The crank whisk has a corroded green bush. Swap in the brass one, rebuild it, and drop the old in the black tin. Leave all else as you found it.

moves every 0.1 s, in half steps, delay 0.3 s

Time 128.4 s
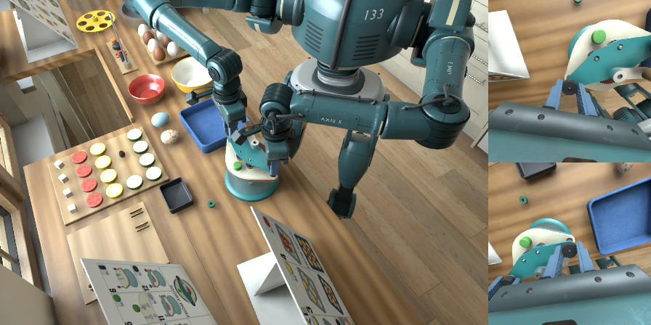C553 R488682411500600500457500590027e436612463 L515682381500600500493500600027e588625367

R500500500500438500500 L498500501500438500500
R500498500500394500500 L500498500500392500500
R500500500500384500500 L500500500500384500500e500498500
R500500500500382500500 L500500500500384500500
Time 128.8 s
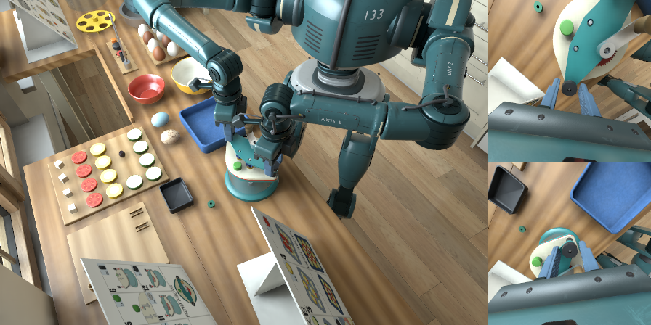C553 R488682411500600500506500600036e436612463 L514682381500600499544501590036e588626367

R500500500499382498500 L500500500500382500500
R498502501500384500500e498508504 L500502500500384500500e500498500
R498500501500384500500 L500500500500384500500
R500500500500384500500e501498502 L500500500500382500500
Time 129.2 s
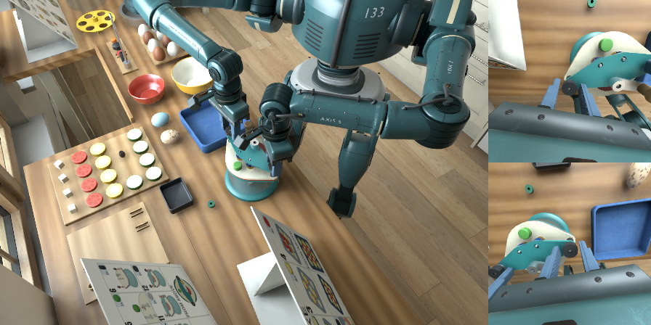C553 R488682411500600500431500572036e436612463 L514682381500600500463500593036e588625367

R500500500500400500487 L500500500500398500487
R500500500500476500500 L500500500500476500500e500496500
R500500500500560500500 L500498500500562500500
R500500500500606500500 L500500500501608502500
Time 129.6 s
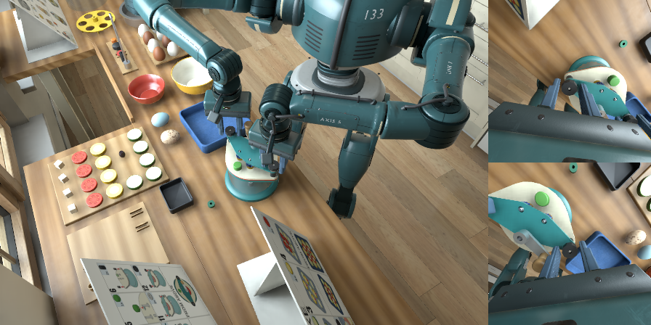C553 R488682411500600500400500498036e436613464 L514682381500600500406500535036e588625367

R500500500500616500500 L500500500501616502500e500498500
R501500502500618500500e502494499 L500500500500618500500
R501500502500618500500 L498500501500618500500
R503500500500616500500 L498500501500616500500
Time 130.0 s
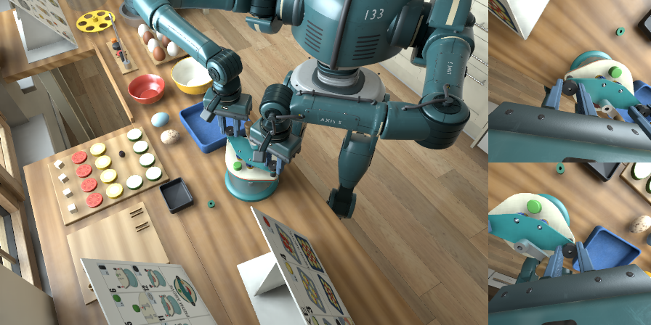C553 R488682411500600500407500537026e436613463 L515682381500600500428500570027e588625367

R503500500500618500500e502494499 L498500501500616500500
R502500499500616500500 L498500501501616502500
R502500499500608500500 L498500501501610502500
R502500499499568498500 L498500501500570500500
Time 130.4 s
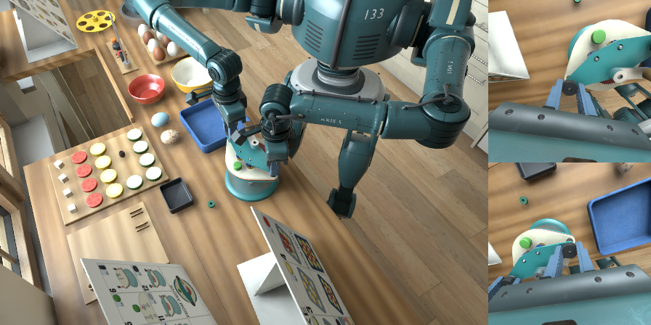C553 R488682411500600500466500594026e436612463 L515682381500600500504500600027e588625367

R502500499499528498500 L498500501500528500500
hold
R502500499500500500500
R502500499500492500510 L498500501500492500515
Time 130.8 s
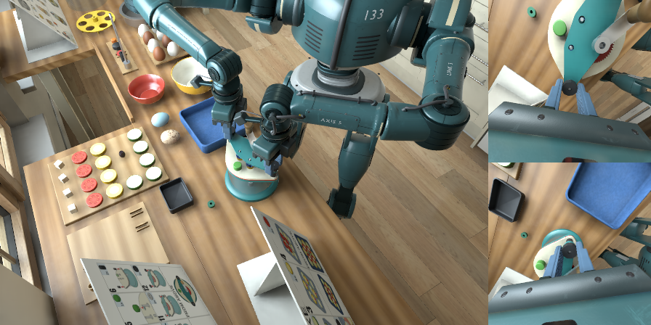C553 R488682411500600500527500596026e436612464 L515682381500600500562500579027e588626367

R502500499500452500500e500494500 L498500501500452500509e499494498
R502500499500410500500 L500500500500410500500
R502500499500388500500 L500498500500388500500
R500500500500384500500e500506500 L500500500500384500500e502498499
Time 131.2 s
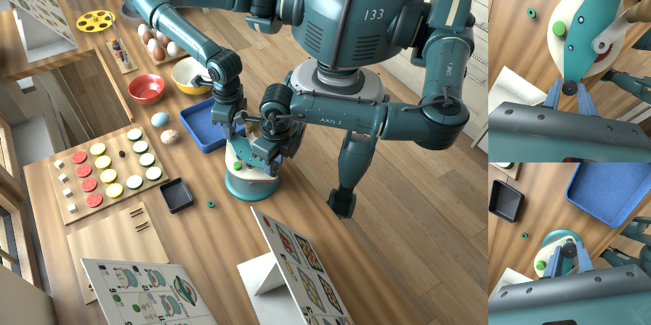C553 R488682411500600500524500597031e436612464 L514682381500600499558500581034e588626367

R500500500500384500500 L500500500500384500500
R501498502500384500500 L500500500500384500500
R501498502500386500500e500500500 L500498500500386500500e502496499
R500500500500384500500 L500500500500384500500
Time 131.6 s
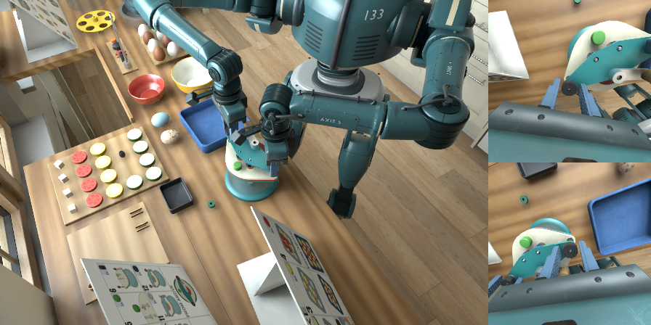C553 R488682411500600500447500585036e436612463 L514682381500600500483500598036e588625367

R500500500500382500500 L500500500500382500500
R500500500500400500488 L500500500500400500488
R500500500500476500500e500494503 L502500499500476500500e502494496
R500500500500560500500 L500500500500560500500
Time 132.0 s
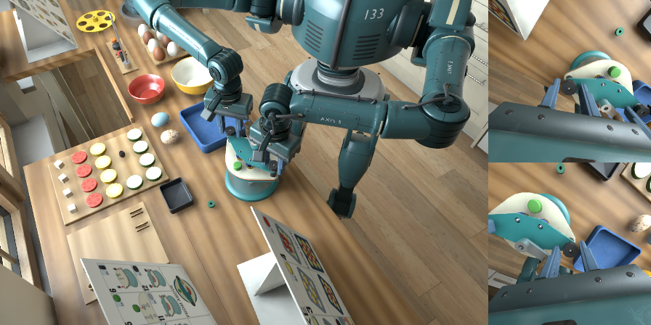C553 R488682411500600500402500518036e436612463 L514682381500600500416500554036e588625367

R501500502502606499500 L500500500500606500500
R501500502502618499500 L500500500500618500500
R503500500500620500500e502494499 L500500500500618500497e500500497
R503500500500618500500 L498500501500616500500
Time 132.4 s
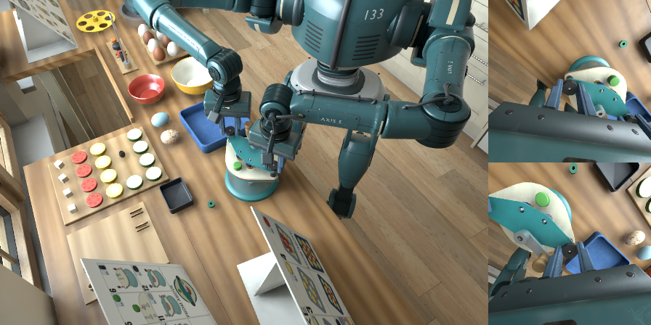C553 R488682411500600500401500517028e436612463 L514682381500600500415500553026e588625367

R503500500500616500500 L498500501500616500500
R503500500500616500500e500492500 L498500501501616502500e499500498
R503500500500618500500 L498500501501618502500
R503500500500610500500 L498500501500610500500
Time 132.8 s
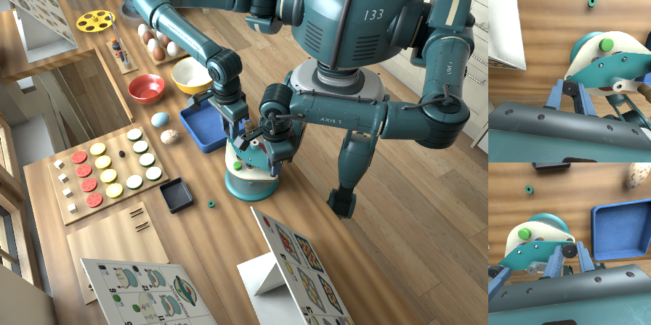C553 R488682411500600500447500585027e436612463 L514682381500600500483500599025e588625367

R504500499499572498500 L500500500500570500500
L501500502500528500500
R500500500500490500500 L500500500500492500500
hold
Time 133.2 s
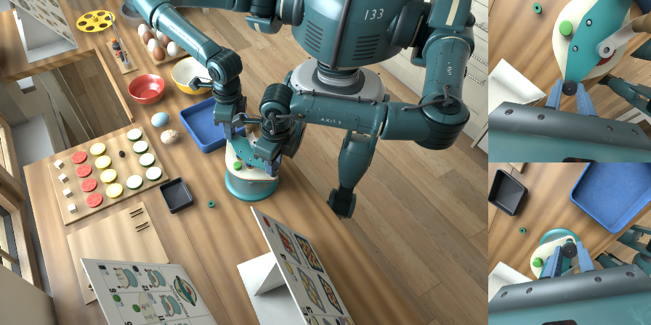C553 R488682411500600500515500599027e436611463 L514682381500600500552500586026e588626367

hold
hold
hold
R500500500500456500514 L502500499500454500510
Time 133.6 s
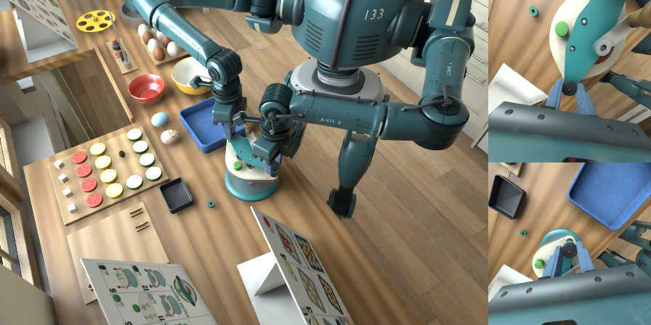C553 R488682411500600500521500598027e436612464 L514682381500600500557500582026e588626367

R500500500500412500509 L502500499500410500500
R500500500500390500500e502500499 L500500500500388500500e500496500
R501500502500388500500 L500500500498388501500
R503500500500386500500 L500500500498386501500
R500500500503388500500 L502500499500388500500
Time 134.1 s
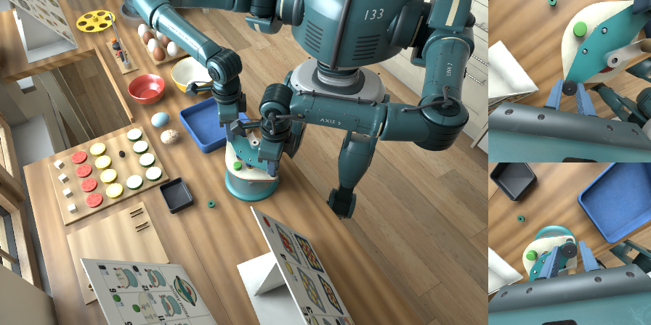C553 R488682411500600500482500598036e436612464 L514682381500600500520500598025e588626367

R499500498503388500500e499500498 L502500499500388500500e499496498
R500500500500390500500 L500500500500388500500
R503500500499388498500 L501500502500386500500
R501500502500402500487e500500500 L500500500500402500487
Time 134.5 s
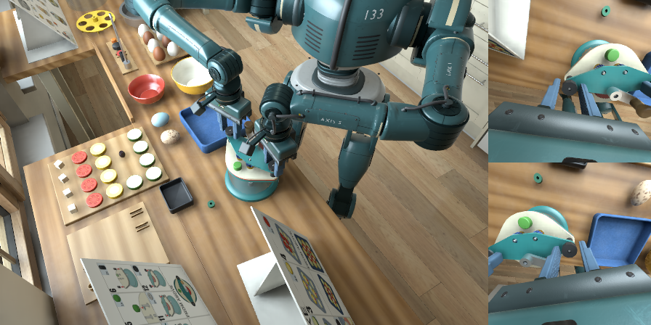C553 R488682411500600500421499562036e436613463 L514682381500600499451500587036e588626367

R499500498500478500500 L500500500500478500500
R499500498500562500500 L500500500500562500500e504496499
R500500500500606500500 L501500502500606500500
R500500500500610500500 L501500502500610500500
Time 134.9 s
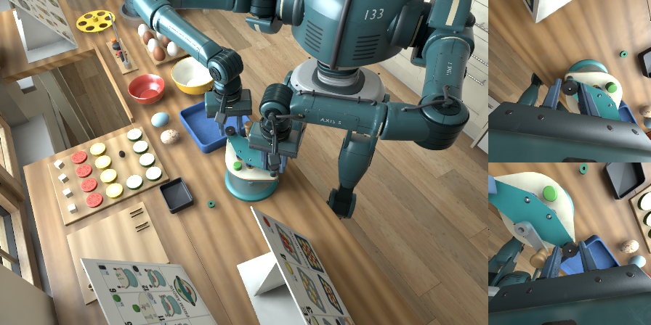C553 R488682411499600500401499487029e436613463 L514682381500600500403500525028e588626367

R500500500500472500500e500500500 L500500500500472500500
L499500498
hold
hold
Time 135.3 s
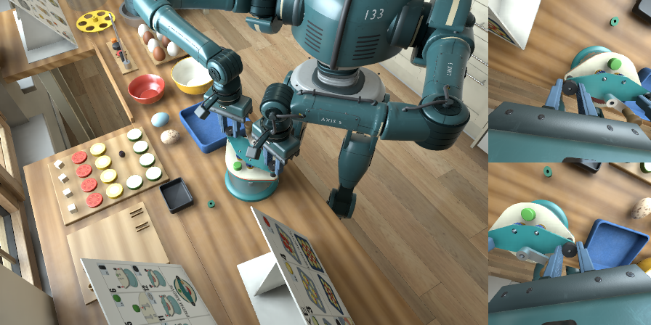C553 R488682411500600501413500549027e436613463 L514682381500600499437500578027e588626367

hold
R500500500500538500500
R500500500500576500500
R500500500500594500500
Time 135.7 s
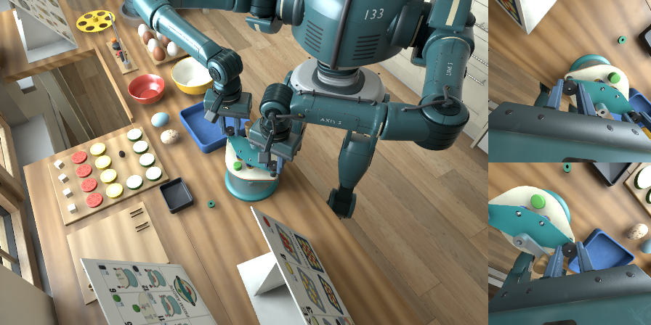C553 R488682411500600500401500516026e436613463 L514682381500600499414500551025e588626367

R500500500498594501500e502494499
R500500500498594501500
R500500500500592500500
R500500500500570500500
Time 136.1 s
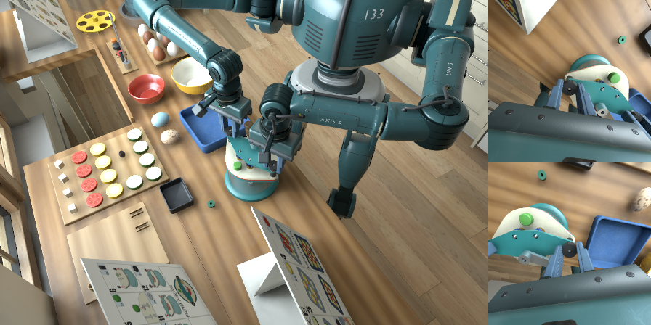C553 R488682411500600501417500555026e436613463 L514682381500600499414500551025e588626367

R500500500500496500500
hold
hold
hold
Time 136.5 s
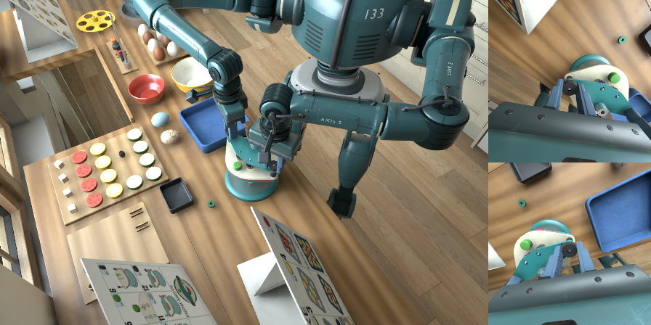C553 R488682411500600500464500593028e436613463 L514682381500600499414500551025e588626367

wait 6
R500500500500500500510 L500500500500500500510
hold
hold
hold
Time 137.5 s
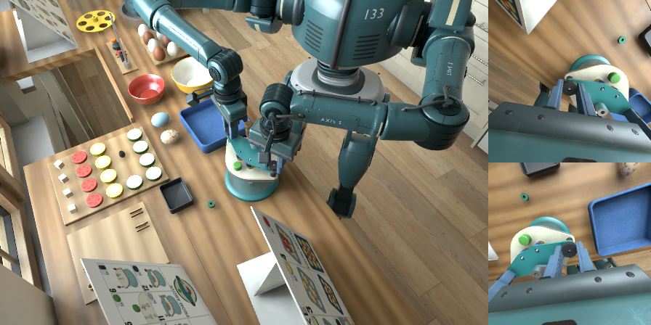C553 R488682411500600500452500588026e436613463 L514682381500600499414500551025e588626367

R500488500 L500488500
R499468498 L503464500
R491464492 L517450499500500500540
R475478479500498500500 L543448495500500500540
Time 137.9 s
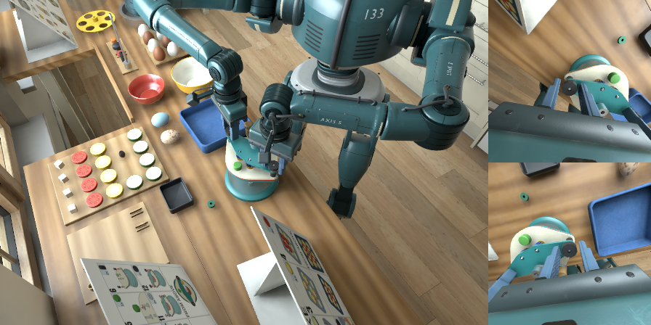C553 R488682411500600500452500588036e436613463 L514682381500600499414500551035e588626367

R462508464 L569458492502500499539
R449538452500496500500e501512489 L592470488
R448558444500494500500e503518476 L602478487
R453562438500494500500e506520466 L605482488
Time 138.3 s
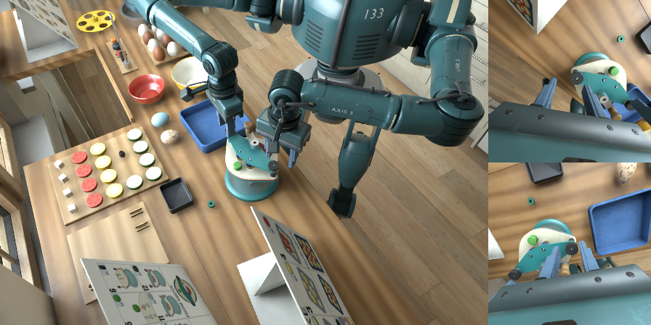C553 R485676408500600500451500587036e436612465 L520672380500600499414500551054e592622366

R465564430500494500500e513520450 L592484491
R478566424498494501500 L570488493
R492564423498494501500 L543492495
R502560422498494501500 L519498497
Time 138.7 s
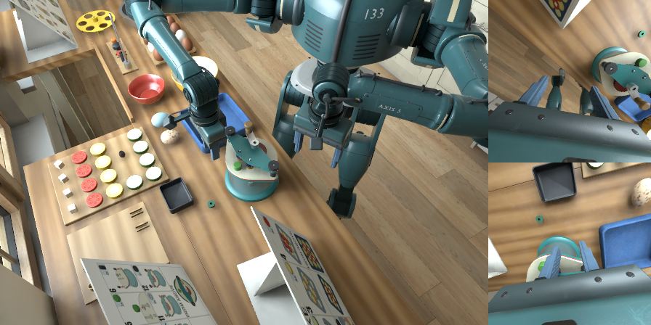C553 R475688396501600501448500585036e436615460 L541667378500600500414500551079e611620362

R507548431 L504500499
R507536447497496500500
R505522469 L500500500
R502510487
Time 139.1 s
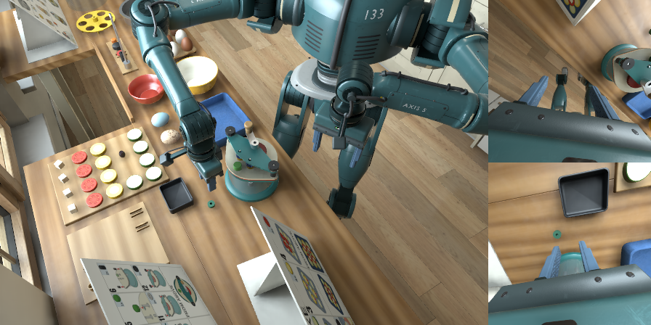C553 R473701380500600501444499583036e441621446 L549666377500600500414500551079e621620362

R502502496500500500500
hold
hold
hold
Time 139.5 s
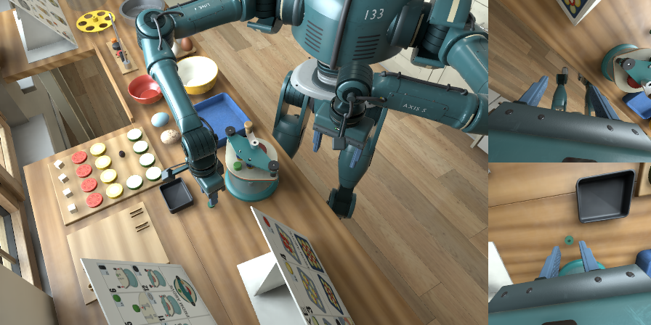C553 R474705375500600500443500582036e445624440 L549666377500600500414500551079e621620362

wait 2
R500522500
R500544500498500501500
R500552500
R500544500
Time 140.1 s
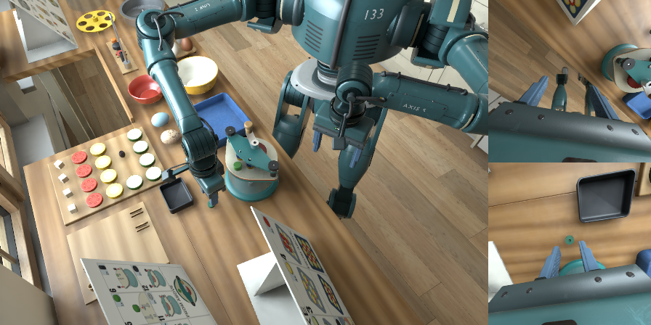C553 R474705375500600500443500582036e445624439 L549666377500600500414500551079e621620362

R500528500
hold
hold
R500498500500500500478
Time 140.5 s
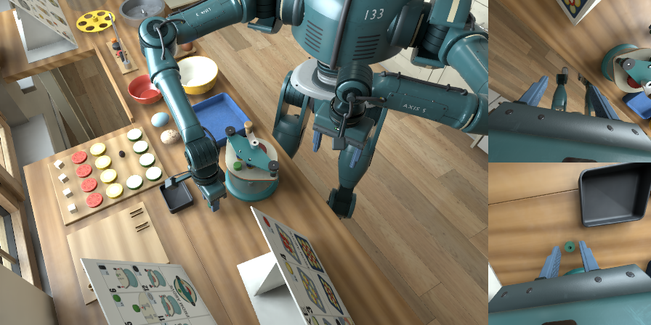C553 R474713374500600500443500582036e446629438 L549666377500600500414500551079e621620362

hold
hold
hold
hold
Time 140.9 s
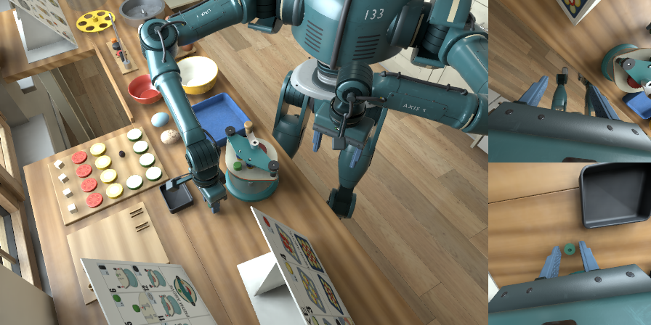C553 R475715375500600500443500582036e446629438 L549666377500600500414500551079e621620362

hold
R500500500500500500494
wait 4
R498476501
R491454502
R467446507
R441454513
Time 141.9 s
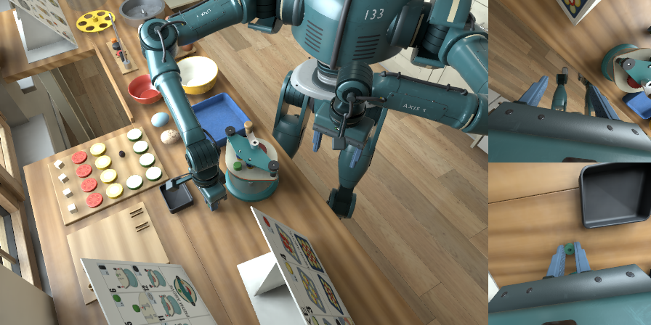C553 R474715375500600500443500582019e446629438 L549666377500600500414500551079e621620362

R419464519502502499500e477480541
R410474521
R422484519
R443490514
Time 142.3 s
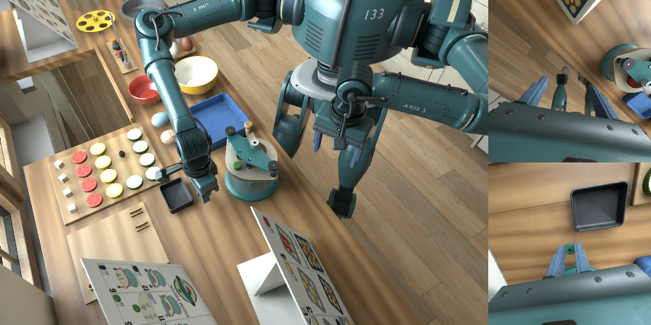C553 R468705376500600499443500582019e443625443 L549666377500600500414500551079e621620362

R470494507
hold
hold
hold
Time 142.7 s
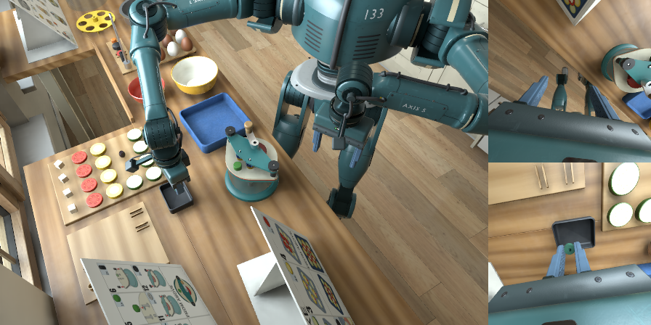C553 R452701380500600500444500583019e439623450 L548666377500600500414500551079e621620362

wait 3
R498516504
R496530508
R496544508
R497544503
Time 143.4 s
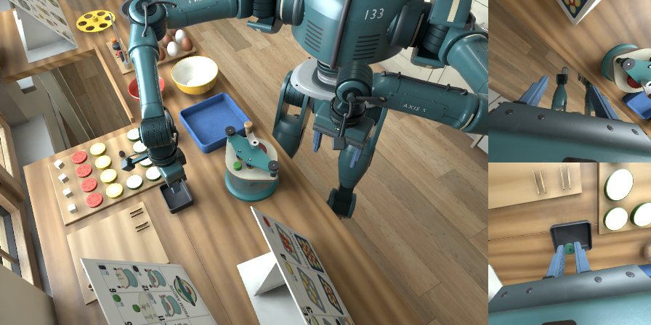C553 R451701380500600500444500583019e439623451 L549666377500600500414500551079e621620362

R498542501
R500532500
R500520500
hold
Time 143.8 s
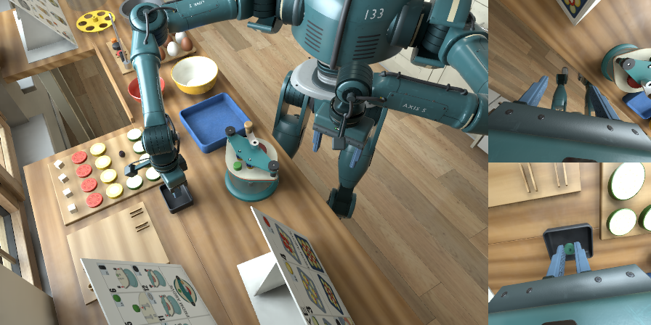C553 R450710381500600500444500583019e439626450 L549666377500600500414500551079e621620362

hold
hold
R500498500501500502514
hold
R502500499500500500500
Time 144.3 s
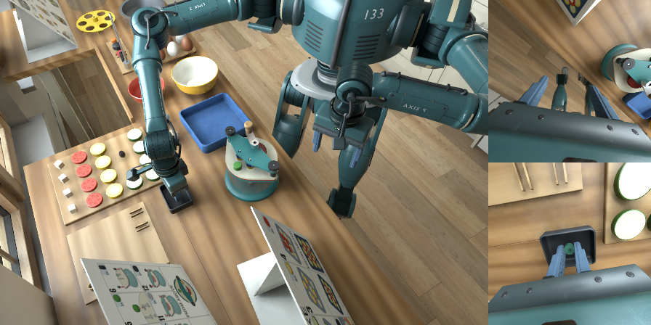C553 R450713381500600500444500583019e439629450 L549666377500600500414500551079e621620362

hold
R500490500
R500470500
R500450500
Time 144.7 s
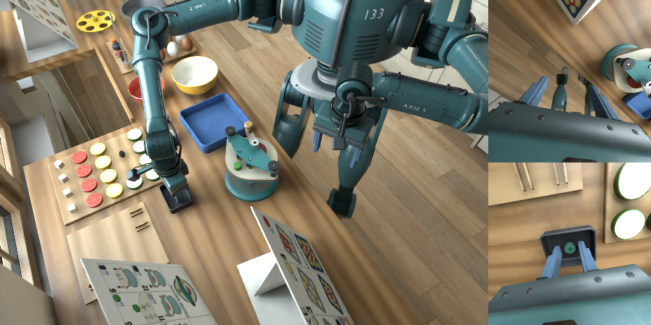C553 R450713381500600500444499583033e440628449 L549666377500600500414500551079e621620362

R501438502
R503430500500500500527e496466511
R502424499e498464510
R502428499e499466508
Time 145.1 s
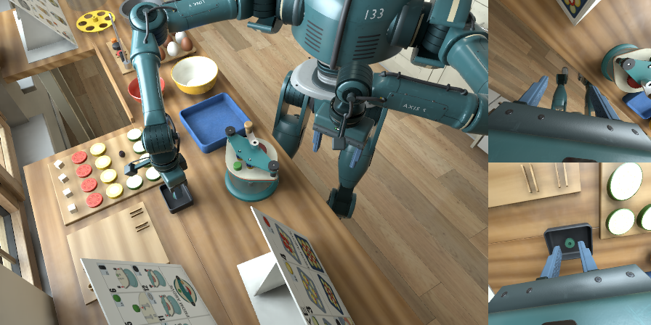C553 R450708381500600500444500583033e439626451 L549666377500600500414500551079e621620362

R500444500
R500466500
R500484500
hold
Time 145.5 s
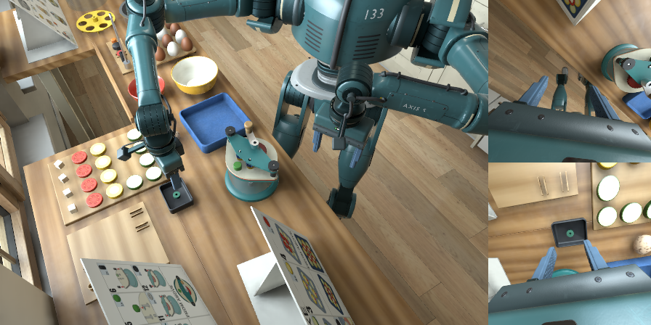C553 R451691381499600500444500583058e438619453 L549666377500600500414500551079e621620362

hold
hold
hold
hold
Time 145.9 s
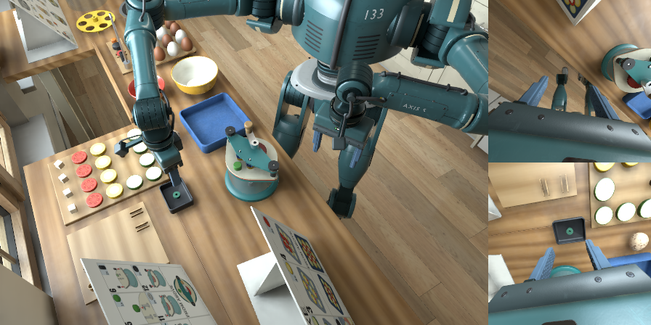C553 R451688381500600500444500583060e438617454 L549666377500600500414500551079e621620362

hold
hold
hold
hold
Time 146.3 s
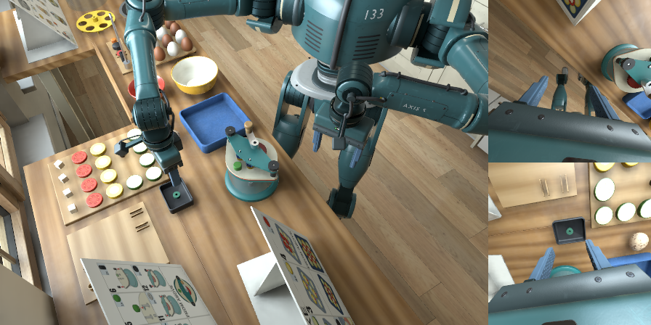C553 R450688381500600500444500583060e438617454 L549666377500600500414500551079e621620362

hold
hold
hold
hold
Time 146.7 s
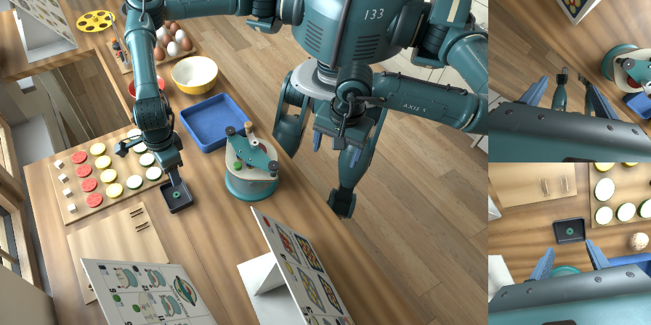C553 R450688381499600500444499583060e438617454 L549666377500600500414500551079e621620362

done
